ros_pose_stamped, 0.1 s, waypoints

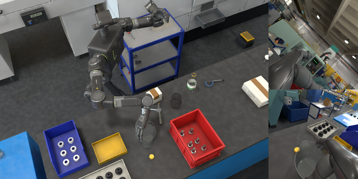R 504 -538 135, 33 -11 -94, -32 -95 0, 96, tips 17 -15 122, 21 116 118, 4 113 123, -13 109 121, -28 102 103. L 359 90 524, 7 -99 9, -96 -9 -25, 96, tips 15 12 123, 21 -106 124, 4 -106 125, -13 -107 122, -28 -104 102. Camera 752 -1236 1641, -24 53 -81, 93 36 -5
right_pose: {position: {x: 0.5040, y: -0.5378, z: 0.1348}, orientation: {x: 0.971, y: -0.161, z: 0.177, w: 0.028}}
right_gripper: {position: 0.0960}
right_thumb: {thumb_x: 0.0167, thumb_y: -0.0145, thumb_z: 0.1218}
right_index: {index_x: 0.0212, index_y: 0.1159, index_z: 0.1180}
right_middle: {middle_x: 0.0040, middle_y: 0.1127, middle_z: 0.1234}
right_ring: {ring_x: -0.0131, ring_y: 0.1095, ring_z: 0.1206}
right_little: {little_x: -0.0281, little_y: 0.1023, little_z: 0.1034}
left_pose: {position: {x: 0.3589, y: 0.0900, z: 0.5242}, orientation: {x: 0.430, y: -0.518, z: 0.602, w: 0.430}}
left_gripper: {position: 0.0960}
left_thumb: {thumb_x: 0.0150, thumb_y: 0.0120, thumb_z: 0.1231}
left_index: {index_x: 0.0211, index_y: -0.1056, index_z: 0.1242}
left_middle: {middle_x: 0.0040, middle_y: -0.1062, middle_z: 0.1253}
left_ring: {ring_x: -0.0126, ring_y: -0.1069, ring_z: 0.1215}
left_little: {little_x: -0.0281, little_y: -0.1044, little_z: 0.1022}

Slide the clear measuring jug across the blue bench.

right_pose: {position: {x: 0.5034, y: -0.5373, z: 0.1336}, orientation: {x: 0.971, y: -0.160, z: 0.175, w: 0.029}}
right_thumb: {thumb_x: 0.0163, thumb_y: -0.0155, thumb_z: 0.1213}
right_index: {index_x: 0.0212, index_y: 0.1180, index_z: 0.1166}
right_middle: {middle_x: 0.0041, middle_y: 0.1139, middle_z: 0.1229}
right_ring: {ring_x: -0.0131, ring_y: 0.1105, ring_z: 0.1200}
right_little: {little_x: -0.0284, little_y: 0.1030, little_z: 0.1026}
left_pose: {position: {x: 0.3591, y: 0.0903, z: 0.5241}, orientation: {x: 0.429, y: -0.518, z: 0.602, w: 0.430}}
